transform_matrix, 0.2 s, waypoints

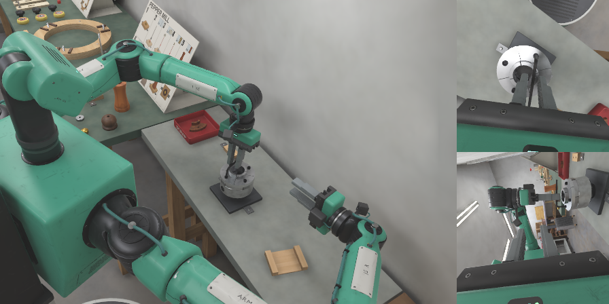R 471 -377 1091, 18 98 1, 0 1 -100, 25. L 518 -151 1009, -14 0 -99, -3 100 1, 18. Base. Camera -237 -661 1855, 61 43 -66, 61 -79 5
right matrix: 0.984 0.004 0.178 0.471 -0.178 0.008 0.984 -0.377 0.002 -1.000 0.009 1.091; gripper: 0.025
left matrix: -0.990 -0.029 -0.135 0.518 -0.030 1.000 0.003 -0.151 0.135 0.007 -0.991 1.009; gripper: 0.018
base: 0.000 0.000 0.000

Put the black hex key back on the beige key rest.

left matrix: -0.989 -0.029 -0.145 0.513 -0.031 1.000 0.007 -0.152 0.144 0.011 -0.989 1.009
